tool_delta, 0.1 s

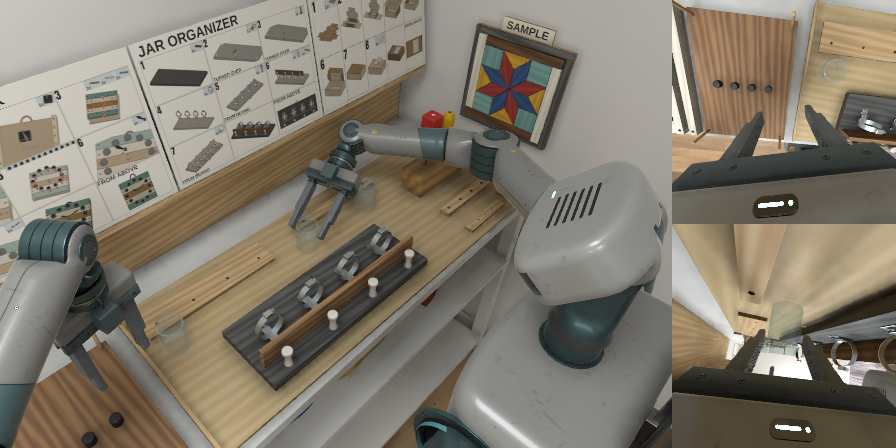R -69 816 862, -44 50 -74, 86 0 -51, 69. L -346 702 433, 0 100 0, 51 0 86, 77. Base. Camera 887, 0 68 73, 100 0 0

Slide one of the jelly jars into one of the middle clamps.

R500500500500500500477 L500500500 B500500500
